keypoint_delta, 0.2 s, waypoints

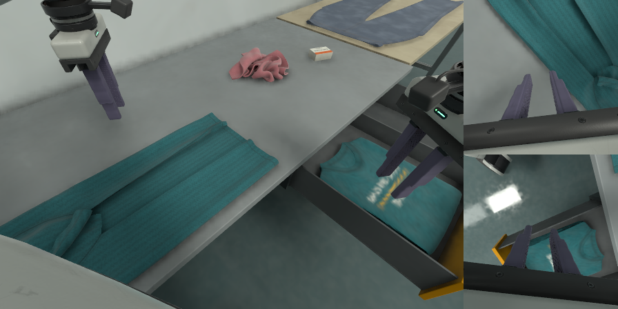R 284 330 228, 0 100 -1, -15 1 99, 35. L -255 307 407, 0 100 -1, 15 -1 -99, 34. Base. Head 20 49. Camera 620, 0 75 66, 100 0 0

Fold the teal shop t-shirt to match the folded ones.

R470507519492500501508500502 L526511517493500497507500507 B500500500 E500500
